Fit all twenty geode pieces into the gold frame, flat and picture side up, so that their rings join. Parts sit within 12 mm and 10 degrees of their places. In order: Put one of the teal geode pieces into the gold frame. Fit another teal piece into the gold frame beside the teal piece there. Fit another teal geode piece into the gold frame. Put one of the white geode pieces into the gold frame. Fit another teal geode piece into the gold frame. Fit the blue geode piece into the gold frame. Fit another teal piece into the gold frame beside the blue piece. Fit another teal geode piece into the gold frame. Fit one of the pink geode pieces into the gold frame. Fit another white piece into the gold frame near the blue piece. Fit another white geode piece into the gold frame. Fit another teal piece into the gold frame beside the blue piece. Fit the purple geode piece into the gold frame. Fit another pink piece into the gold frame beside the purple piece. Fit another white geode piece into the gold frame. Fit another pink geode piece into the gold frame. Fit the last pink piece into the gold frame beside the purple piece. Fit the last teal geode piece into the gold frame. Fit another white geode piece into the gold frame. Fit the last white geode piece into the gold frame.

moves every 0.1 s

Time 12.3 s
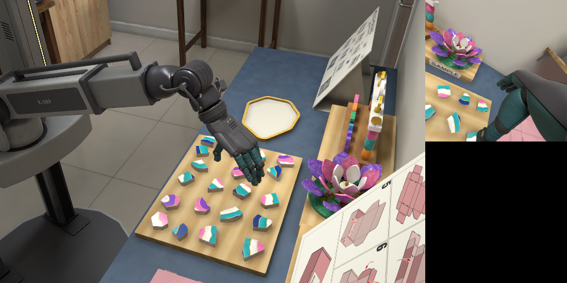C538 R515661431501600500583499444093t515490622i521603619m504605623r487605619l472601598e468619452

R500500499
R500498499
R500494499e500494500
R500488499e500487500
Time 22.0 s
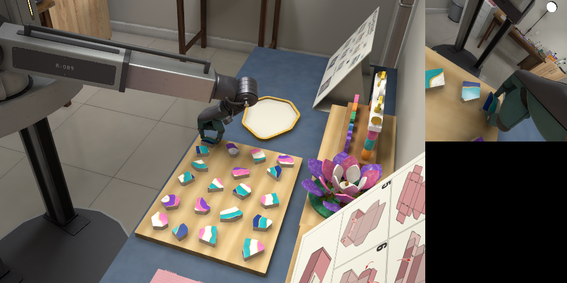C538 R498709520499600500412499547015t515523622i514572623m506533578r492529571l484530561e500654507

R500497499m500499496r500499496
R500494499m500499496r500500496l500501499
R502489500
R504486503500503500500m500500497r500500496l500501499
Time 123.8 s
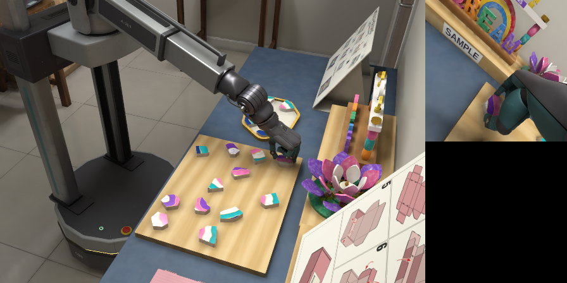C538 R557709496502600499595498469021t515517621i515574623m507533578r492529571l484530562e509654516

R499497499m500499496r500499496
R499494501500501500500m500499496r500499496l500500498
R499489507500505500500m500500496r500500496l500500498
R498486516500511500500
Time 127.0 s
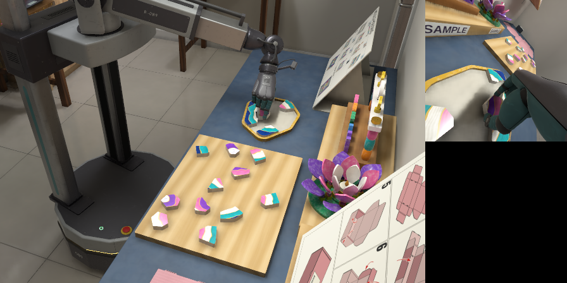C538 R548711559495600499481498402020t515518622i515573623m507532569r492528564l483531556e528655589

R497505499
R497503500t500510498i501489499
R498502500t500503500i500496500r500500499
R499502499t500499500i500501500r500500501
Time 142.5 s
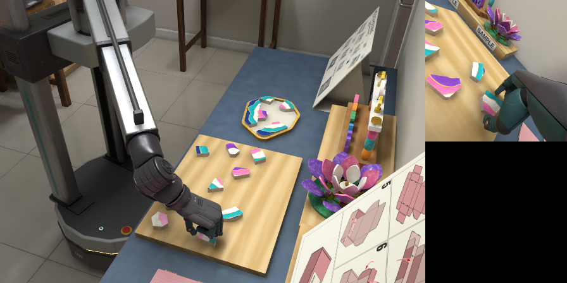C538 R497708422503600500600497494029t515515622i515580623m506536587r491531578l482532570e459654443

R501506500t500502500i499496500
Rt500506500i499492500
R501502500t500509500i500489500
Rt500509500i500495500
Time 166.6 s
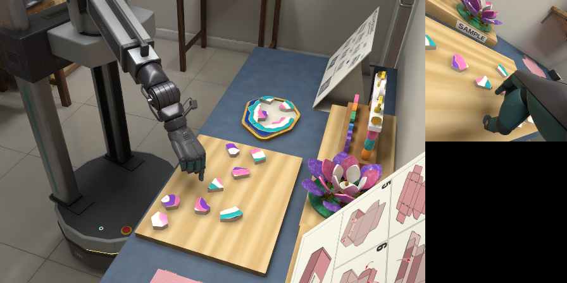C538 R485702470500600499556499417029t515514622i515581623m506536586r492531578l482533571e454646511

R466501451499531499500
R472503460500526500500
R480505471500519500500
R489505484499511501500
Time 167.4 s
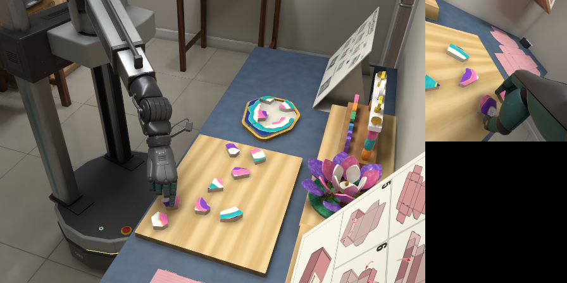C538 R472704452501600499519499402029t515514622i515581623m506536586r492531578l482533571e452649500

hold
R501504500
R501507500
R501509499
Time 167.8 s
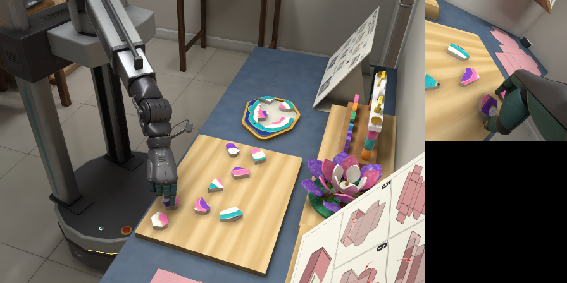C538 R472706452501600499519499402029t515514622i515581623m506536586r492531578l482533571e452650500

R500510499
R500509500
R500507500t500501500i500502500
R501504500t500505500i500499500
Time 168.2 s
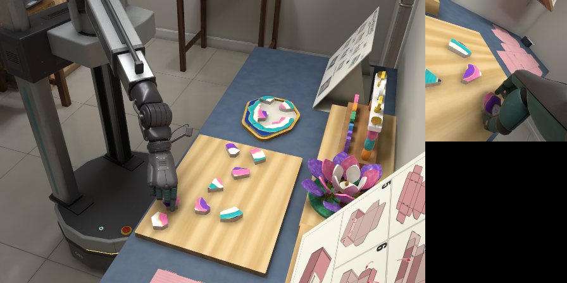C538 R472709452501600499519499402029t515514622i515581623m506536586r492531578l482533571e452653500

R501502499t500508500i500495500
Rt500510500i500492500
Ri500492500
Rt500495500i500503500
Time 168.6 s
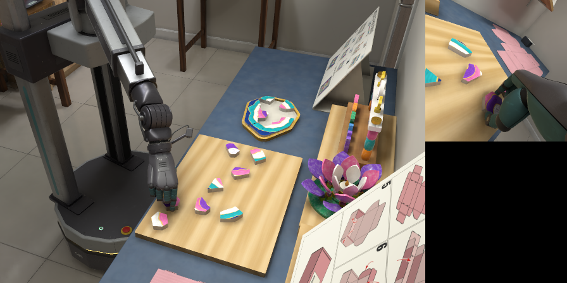C538 R472710451501600499519499402020t515521622i515577623m506536586r492531578l482533571e452653500

Rt500499499i500498500m500500499r500500498l501499499
Rt501505498i501492500m501498496r500499496l501499496
Rt501511497i501488499l502499496
Rm500498496r500499496l502499496
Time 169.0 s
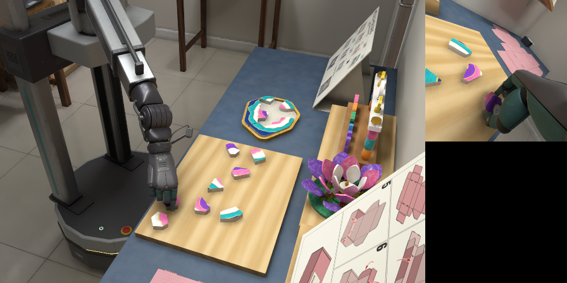C538 R472710451501600499519499402019t515520621i516575623m507535583r492530575l482532567e452653500

Rt501518497i501483498m500498496r500499496l502500496
Rm500498496r500499496l501499496
Rt501517497m500499496r500499496l501499496
Ri502483497m500499496r500499496l501499496
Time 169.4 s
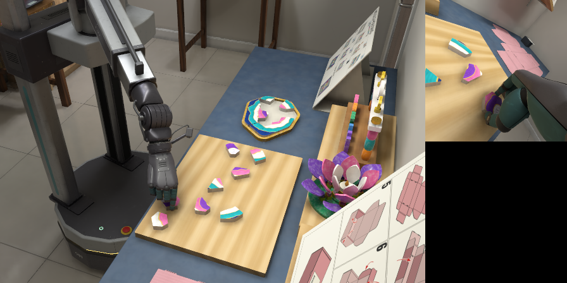C538 R472710451501600499519499402017t515522622i515575623m507532579r492529572l483531562e452653500

R500498500m500499496r500499496
R501494500m500499496r500499496l500500498
R504490504500501500500m500499496r500499496l500500498
R509487510500503500500
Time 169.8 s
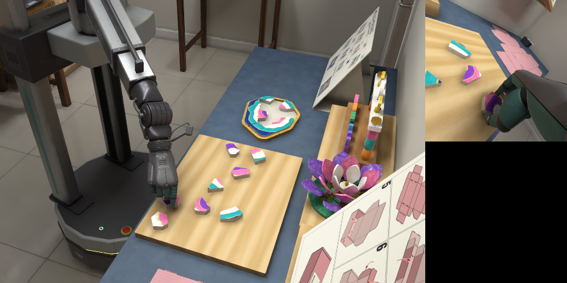C538 R472707452501600499518499402017t515521622i515575623m507531574r492528568l483530559e452651500

R518486521500507500500m500500497r500500497l500501499
R528487533500510501500
R536491543500513501500
R541496549500515500500m500501498r500501498l501500500
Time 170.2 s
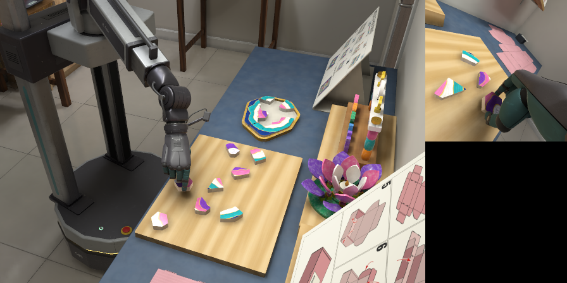C538 R483702465500600498505498400017t515521622i515575623m507531571r492528565l483531557e464647513

R543499552501516500500
R543500552501516500500
R543500551501515500500
R544501552501515500500
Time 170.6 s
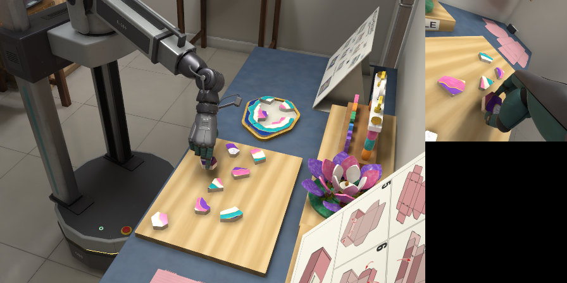C538 R500702487500600498482498402017t515521622i515575623m507532570r492529565l483531557e483646531

R543501552501516500500
R543501552501516500500
R543501552501516500500
R544501552501516500500
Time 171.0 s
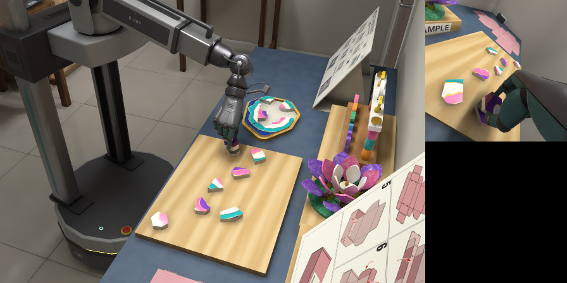C538 R517702509500600497460498408017t515521622i515575623m507532570r492529565l483531557e504647547

R544501552502516500500
R544501552502515500500
R543501552502515500500
R543502552501516500500
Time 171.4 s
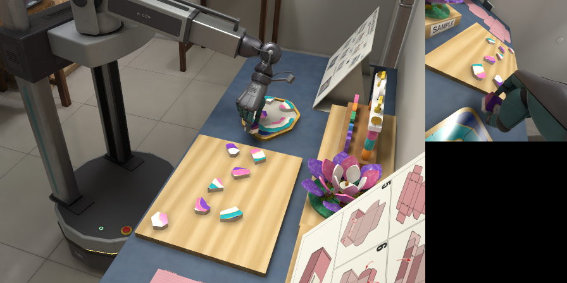C538 R535702531499600498440498420017t515521622i515575623m507532570r492529565l483531557e526647563

R543505551501516500500
R541509548502515500500
R533511538502512500500
R524511528502508500500
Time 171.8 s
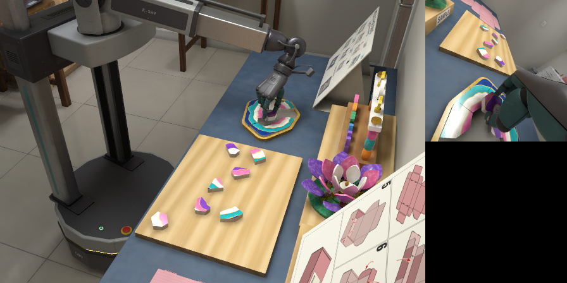C538 R550704549499600498426498433017t515521622i515575623m507532570r492529565l483531557e546650576

R513509515502505499500
R506507506
hold
R501501499
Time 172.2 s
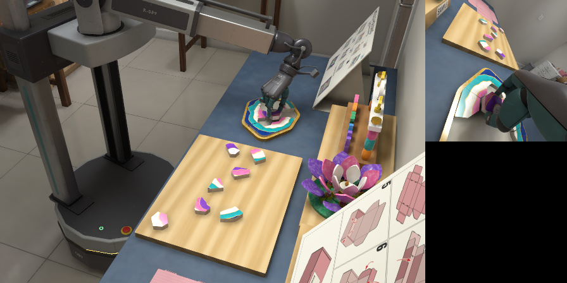C538 R555707555500600499422499437017t515521622i515575623m507532570r492529565l483531557e550653579

hold
hold
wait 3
R499499499
hold
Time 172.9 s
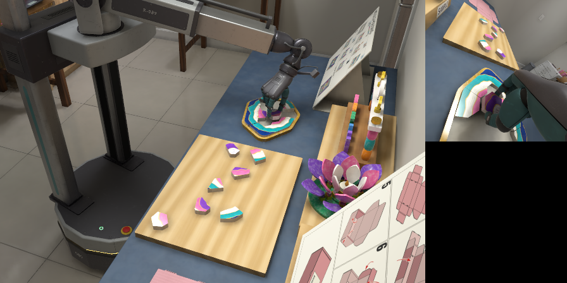C538 R555707555500600499422499437017t515521622i515575623m507532570r492529565l483531557e550652579

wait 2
R500501498
R499502497
R499502498
R499502499
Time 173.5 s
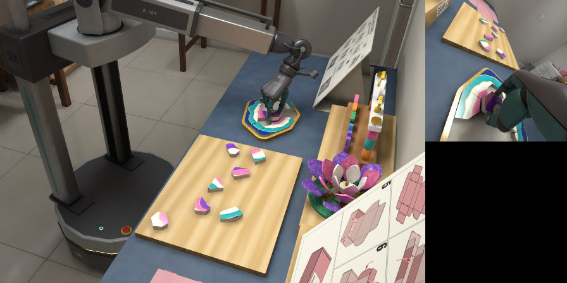C538 R555708555500600499422499437017t515521622i515575623m507532570r492529565l483531557e550653578

R500503499
R500504499
R500505499
R500505499
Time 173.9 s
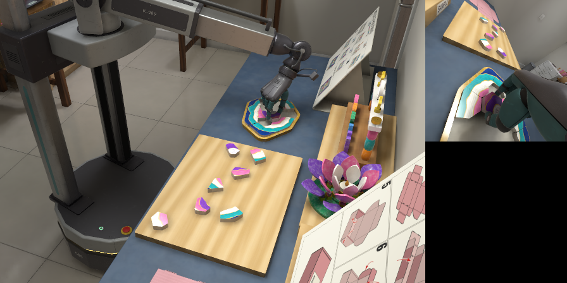C538 R555710555500600499422499437017t515521622i515575623m507532570r492529565l483531557e550654578

R500505499
R500505499501499499500
R500505500
R500504500500500500500
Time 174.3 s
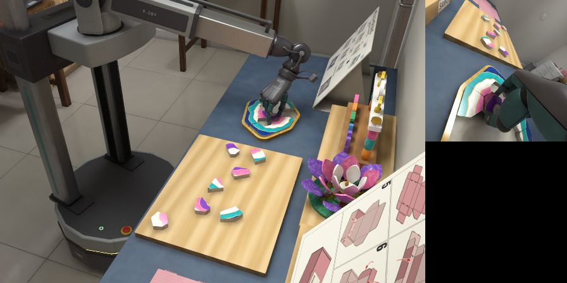C538 R555712555501600500423500437017t515521622i515575623m507532570r492529565l483531557e550656578

hold
hold
hold
R500500499t500509498i501492499
R500501499t500499500i500499500r500500501
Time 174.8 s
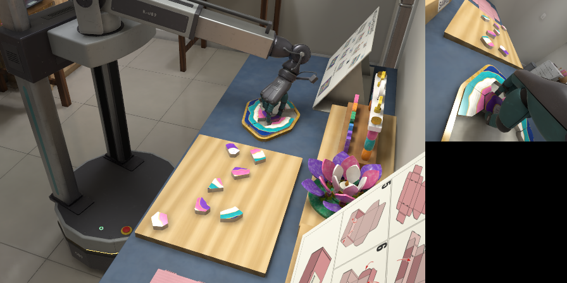C538 R555712555500600500422500437018t515521622i515576623m507532570r492529565l483531557e550657578

Ri500501500r500500501
Rt500499500r500500499
Rr500500499
Rt500499500i500501500
Rt500496500i500504500
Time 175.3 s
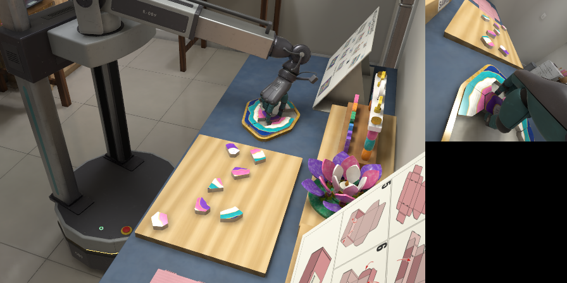C538 R555713555500600500422500437021t514519622i515577623m507532570r493529565l484531557e550657578

Ri500504500
Rt500496500i500502500m500500505r500500503l500500502
Rm500501510r499500503l499500505
Rm500503513r499502509l499501510
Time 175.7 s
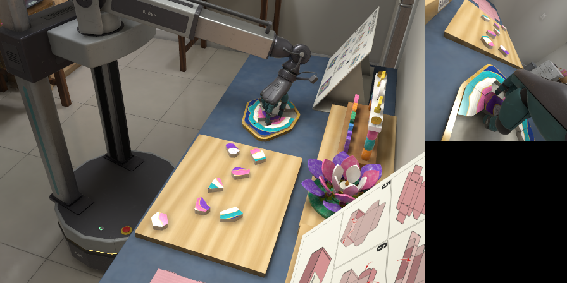C538 R555713555500600500422500437026t514515622i515580623m507532574r493528568l483531559e550657578

Rt501496500i500503500m500503510l499501507
Rt501493500i500507500m499503507r500501505
Rt500490500i500510499r500501503l500501502
Rt500489500i500510499m500501503r499501503l500501505
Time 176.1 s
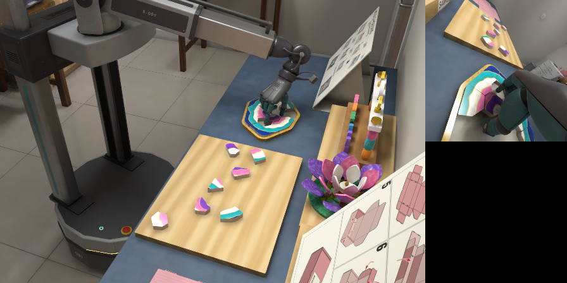C538 R555713555500600500422500437040t515507622i515588622m506536585r492530576l482532566e550657578

Rt500490499i500509498
Rt500494500l500501502
Rt500497500l500500502
hold
hold
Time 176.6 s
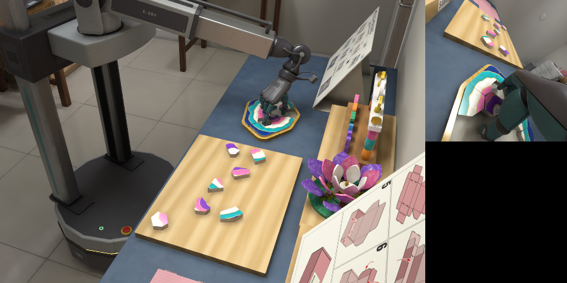C538 R555713555500600500422500437052t515499622i515596621m507536587r491531578l482532570e550657578

R499500497
R497500496
R496500495
R497500496
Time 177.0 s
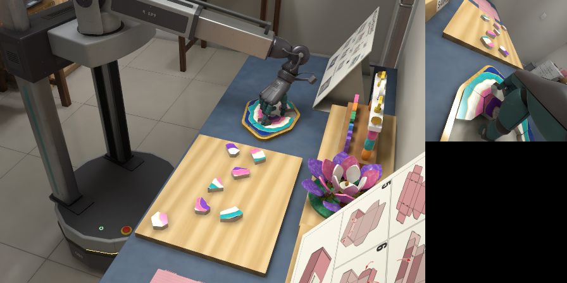C538 R554713554500600500422500437052t515499622i515596621m507536587r491531578l482532570e549657577

R497500497
R498500497
hold
R500499499
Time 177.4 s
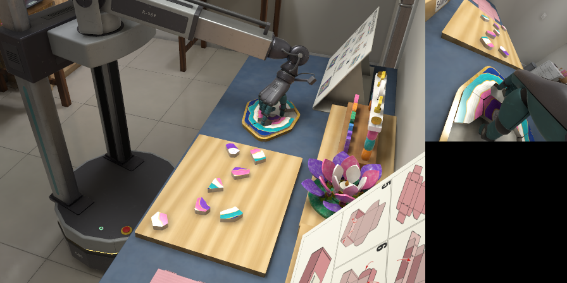C538 R553713553500600500422500437052t515499622i515596621m507536587r491531578l482532570e548657577

R500498500
R501498500
R501498500
hold
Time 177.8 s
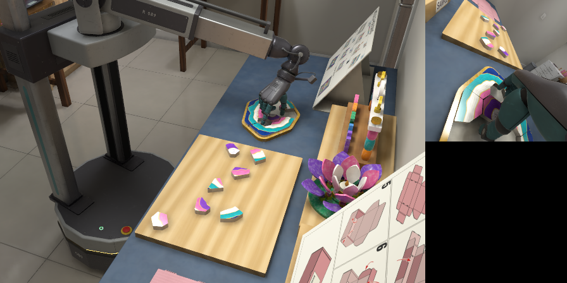C538 R553712553500600500422500437052t515499622i515596621m507536587r491531578l482532570e549656577

hold
hold
R500497499t500503500i500497501
R499494497t500507500i500493502
R496489490500497500500t500510500i500491502
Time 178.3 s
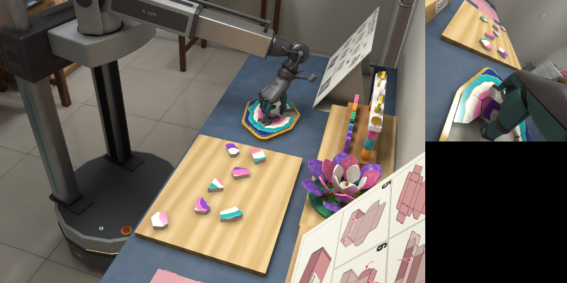C538 R553710553500600500423500437045t515503622i515591622m507536587r491531578l482532570e548655577

R492486481500493500500t500511500i500489502
R485484466500488500500t500509500i500489501
R479484453500484500500t500507499i500494500
R475487444500481500500t500505500i500497500
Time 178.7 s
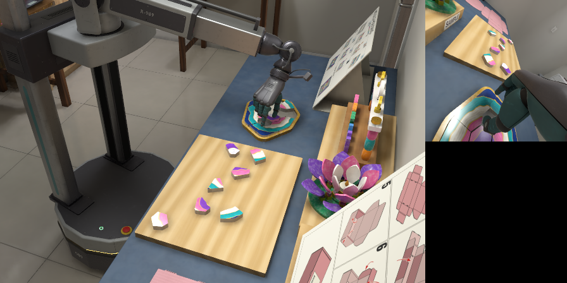C538 R546704538500600500436500423029t515514622i515580623m507536587r491531578l482532570e540650568

R473491440499479500500t500504500i500497500
R473495438499478500500t500499500
R473499438499478500500t500499500i500492500m500500499r500500498l501500499
R472500438499478500500t500498500i500501500m499500500r500500499l500501500
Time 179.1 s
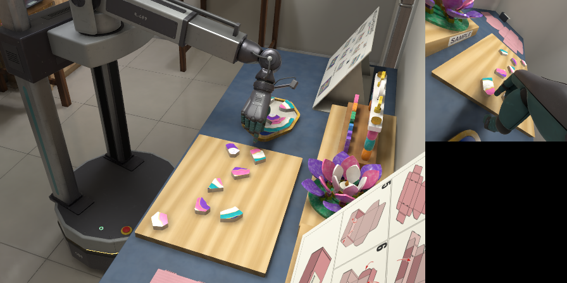C538 R535702512500600500462500407025t515515622i515575623m507536586r491531578l482532570e522647551

R472501438499478500500t500502500i499500500
R473501439499479500500t500504500i500502500m500500501
R475501442499480500500
R480502453499483499500l501500501
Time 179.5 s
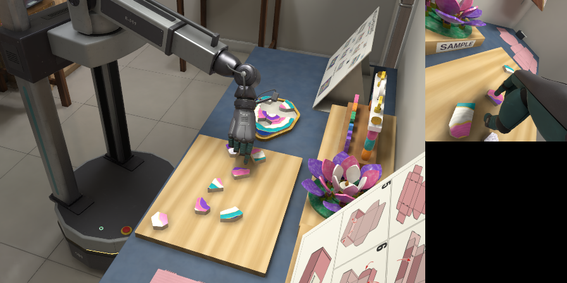C538 R526702491500600500488500401023t515518622i515576623m506536587r491532578l481533570e505647532

R485504466499488499500
R491506480499493500500
R496505491
hold
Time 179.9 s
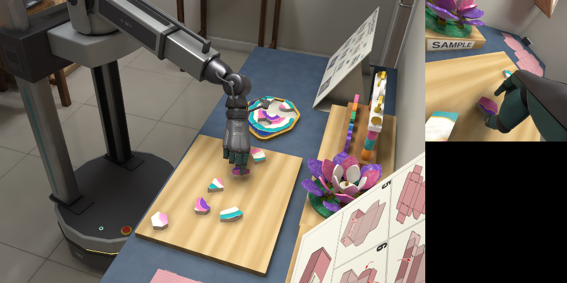C538 R521704481500600499500499400022t515519622i515576623m506536587r491532578l482532570e499649524

R500501499
hold
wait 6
R500504499
R500508500
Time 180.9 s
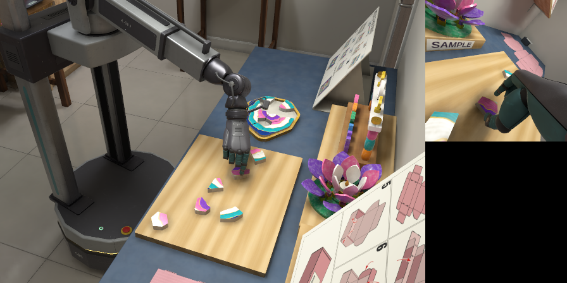C538 R521705481500600499500499400022t515519622i515576623m506536587r491532578l482532570e499649524

R500510500
R500510500
R500508499
R501506499t500501500i500496500
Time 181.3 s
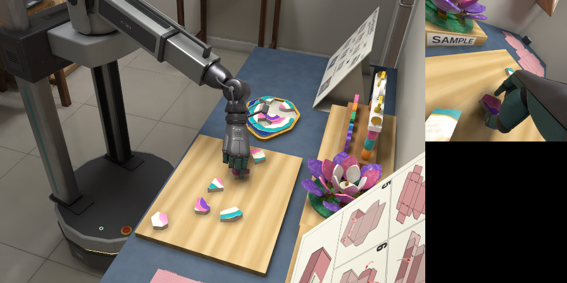C538 R521709481500600499500499400022t515519622i515576623m506536587r491532578l482532570e499653524

R501504499t500505500i500493500
R500503500t500508500i500492500
Rt500511500i500492500
Rt500501500i500496500
